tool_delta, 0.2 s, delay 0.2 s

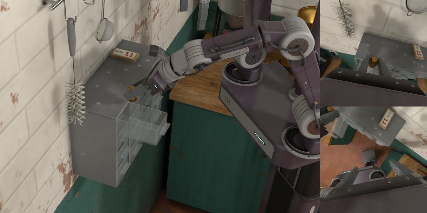R 142 834 1461, 0 100 0, -41 0 91, 110. L -35 966 1238, -66 70 26, 36 0 93, 30. Camera 2415, 3 63 77, 100 -5 0

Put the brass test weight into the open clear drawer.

R500500500500500500500 L447477523500499500490
